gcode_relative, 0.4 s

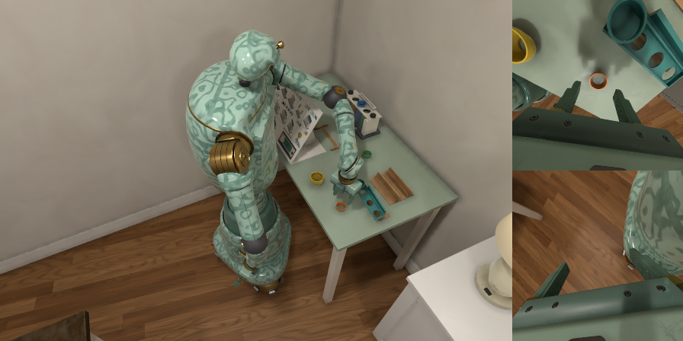R 22 -299 480, -41 -5 -91, 20 97 -14, 110. L 429 -48 837, -1 0 -100, 83 -56 0, 60. Base. Camera 331 -857 1956, -19 61 -77, 98 21 -8

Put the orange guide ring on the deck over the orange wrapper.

T2 G91 G1 X-3.9 Y-10.1 Z-22.6 A-0.1 B0.1 C1.0 S60.3
